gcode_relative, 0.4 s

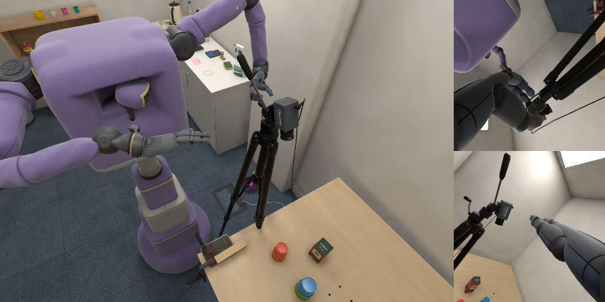R 454 92 775, 29 54 -79, 38 69 62, 26, tips 52 88 63, 26 130 85, 7 130 85. L 239 520 687, 100 1 -1, -1 100 3, 35, tips 17 -15 105, 26 -66 107, 7 -66 107. Camera 892 -26 1299, -57 32 -75, 49 87 0

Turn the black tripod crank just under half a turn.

M2
